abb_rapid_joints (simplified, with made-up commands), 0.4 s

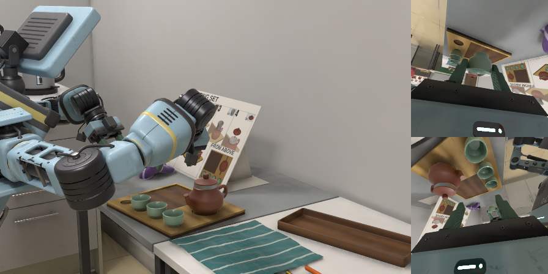R joints 131 85 -78 103 -50 88 119, 441 -382 172, 7 64 -77, -100 10 -1, 70. L joints 114 26 -72 125 69 -66 31, 434 -61 116, 25 -67 -70, 93 36 -1, 53. Torso joints 289. Base. Camera -211 -1599 579, 51 83 -24, 85 -52 0
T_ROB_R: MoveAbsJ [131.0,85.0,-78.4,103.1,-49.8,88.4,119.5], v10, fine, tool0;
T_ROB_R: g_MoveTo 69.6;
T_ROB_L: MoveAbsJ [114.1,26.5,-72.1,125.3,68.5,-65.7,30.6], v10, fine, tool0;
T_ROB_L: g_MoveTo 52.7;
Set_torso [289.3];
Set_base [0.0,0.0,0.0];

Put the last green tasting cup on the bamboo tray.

T_ROB_L: MoveAbsJ [113.3,21.4,-73.9,123.7,65.0,-66.0,32.8], v80, fine, tool0;
T_ROB_L: g_MoveTo 39.0;
Set_base [0.0,-0.1,0.0];
